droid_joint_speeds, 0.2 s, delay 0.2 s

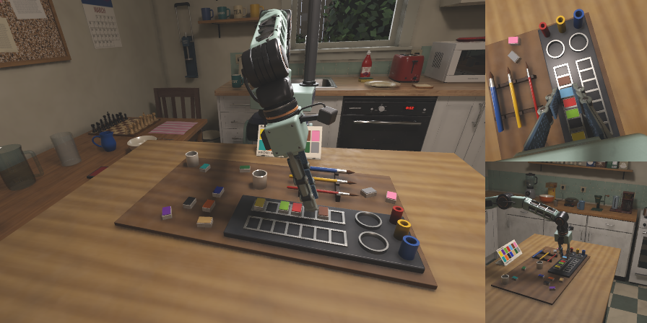R joints -11 70 -3 36 23 73 92, 712 214 75, -1 34 -94, 100 3 -1, 31. Torso joints 435. Base. Camera 1168 230 383, -84 -30 -45, -32 95 -4

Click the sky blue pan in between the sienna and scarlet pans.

[0.00, 0.02, 0.01, 0.10, 0.01, -0.11, -0.04, 0.99, 0.000, 0.000, 0.000, 0.00]
